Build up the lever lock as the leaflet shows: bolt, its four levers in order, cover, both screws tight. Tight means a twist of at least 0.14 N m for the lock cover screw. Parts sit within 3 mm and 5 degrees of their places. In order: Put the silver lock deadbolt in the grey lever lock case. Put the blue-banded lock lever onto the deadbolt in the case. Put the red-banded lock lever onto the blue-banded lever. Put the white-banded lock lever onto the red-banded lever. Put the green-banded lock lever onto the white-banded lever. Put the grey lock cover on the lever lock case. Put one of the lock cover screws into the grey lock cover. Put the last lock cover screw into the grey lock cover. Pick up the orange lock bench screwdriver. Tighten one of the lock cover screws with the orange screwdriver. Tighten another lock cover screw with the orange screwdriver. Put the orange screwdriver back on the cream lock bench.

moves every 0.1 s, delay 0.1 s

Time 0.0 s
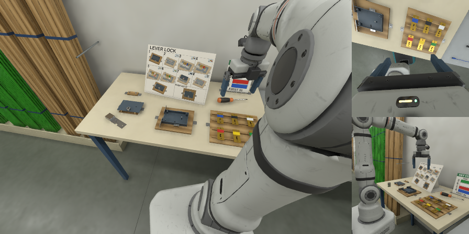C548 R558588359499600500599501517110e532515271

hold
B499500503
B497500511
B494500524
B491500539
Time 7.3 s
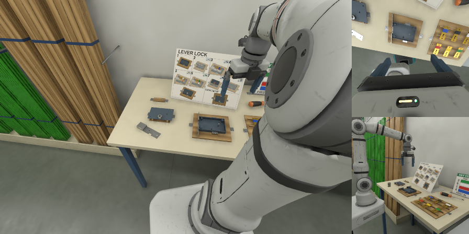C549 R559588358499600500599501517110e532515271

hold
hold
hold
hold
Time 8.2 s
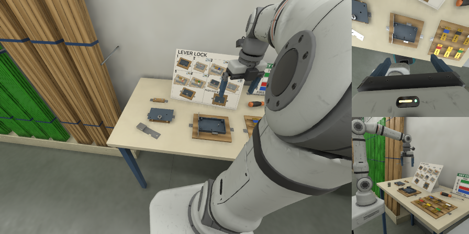C548 R557589358499600500598501518110e532515271

R458519502500490500460
R453522505501488500461
R452524505501487500500
R452524503500488501500
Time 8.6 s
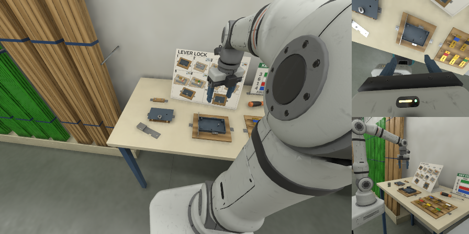C548 R542596359500600499595500530076e532515270

R451524503500488501500
R451524504500488501500
R451524504500488501500
R451524504500488501500
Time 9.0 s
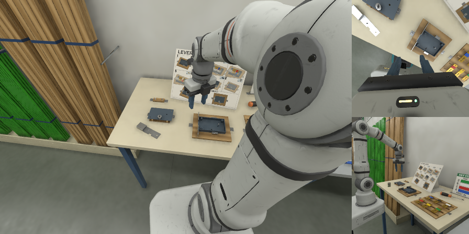C548 R520607361500600500588500548051e532515275

R451524505500488500500
R450525504500487500500
R450525504501487501500
R451524504501488501500
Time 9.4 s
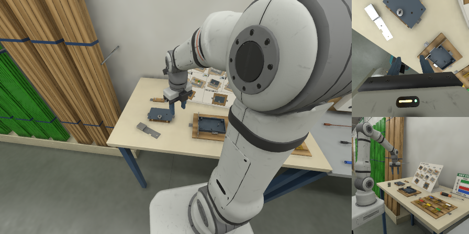C548 R499617362501600499578500563051e527516285

R451523504500488501500
R451524505500488501500
R451525505500488501500
R452525504500488500500
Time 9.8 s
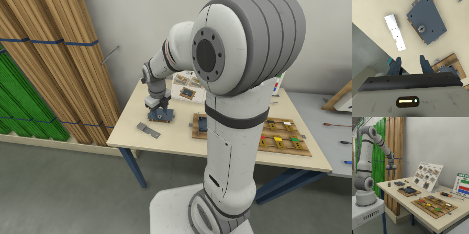C548 R479627363500600500565500576051e518519295

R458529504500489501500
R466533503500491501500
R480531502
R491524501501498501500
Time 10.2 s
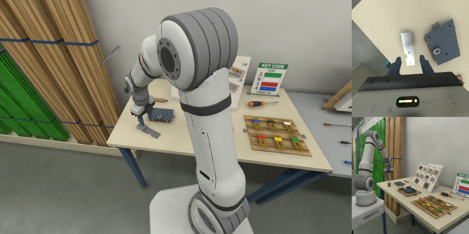C548 R462640365500600500553500585051e506525306

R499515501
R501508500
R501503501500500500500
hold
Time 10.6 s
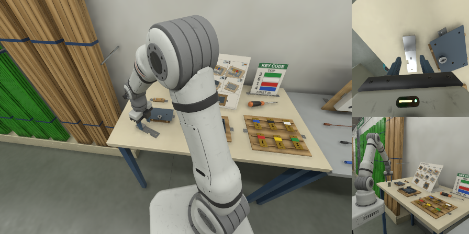C548 R459647365500600500552500586051e503527309

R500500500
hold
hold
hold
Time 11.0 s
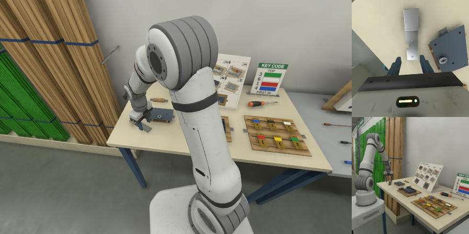C548 R460647365500600500552500586051e503527309

hold
R496500504
R491501508500501500500
R482503515500502500500
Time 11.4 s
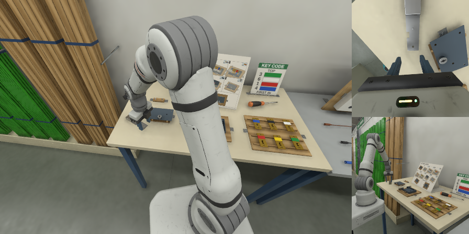C548 R459647366500600500552500586051e502528310

R476504520500503500500
R476503520500503500500
R482503515500502500500
R490501509
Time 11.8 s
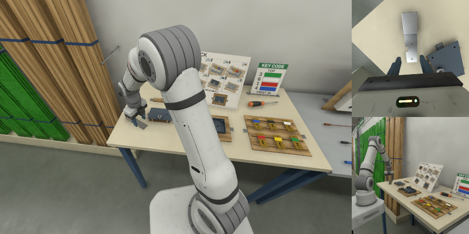C548 R451649372500600500555500584051e497533315

R495501505
hold
R499500500
hold
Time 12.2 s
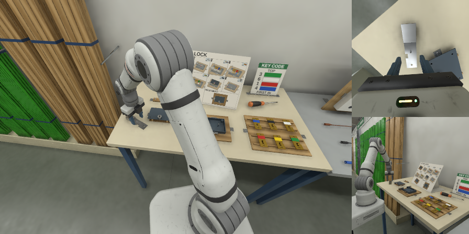C548 R447649375500600500555500583051e494535317

hold
hold
R496500503500501500500
R491500507
R486500511
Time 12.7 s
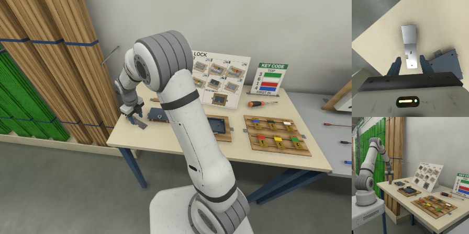C548 R447649376500600500556500583051e494535318

R485500512
R489500509
R494500505
hold
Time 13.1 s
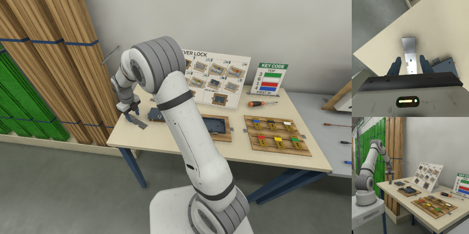C548 R441649380500600500556500583051e491539321

hold
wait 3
R500504500
R500508500
R500513500
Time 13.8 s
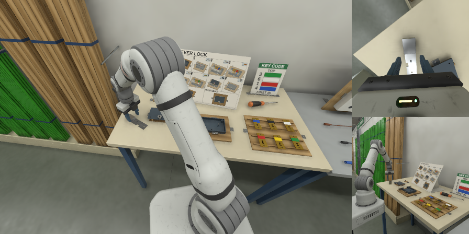C548 R441650380500600500556500583051e490539321

R499515500
R499514500
R500510500
R500505500
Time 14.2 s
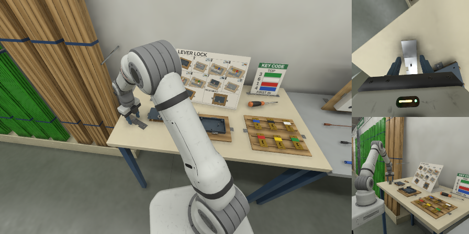C548 R441656380500600500556500583051e489541323

hold
hold
R500500500500500500460
R500500500500500500460
R500500500500500500460
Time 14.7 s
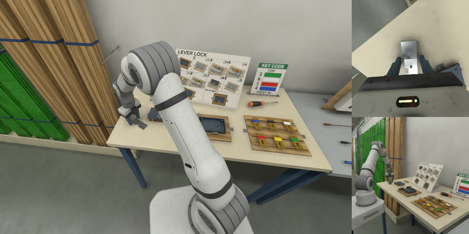C548 R441657380500600500556500583050e488542324

R500500500500500500460
R500500500500500500463
hold
R500497500
R500491500
